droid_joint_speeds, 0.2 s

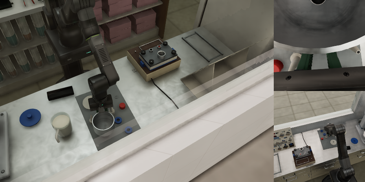R joints 1 54 74 -2 45 17, 660 -79 39, 11 -3 -99, -28 -96 0, 26. Torso joints 491. Base. Camera 1285 -295 1099, -50 34 -80, 52 85 3

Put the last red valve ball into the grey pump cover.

[0.00, 0.10, 0.01, 0.00, -0.11, 0.01, 0.76, 0.000, 0.000, 0.000, 0.00]
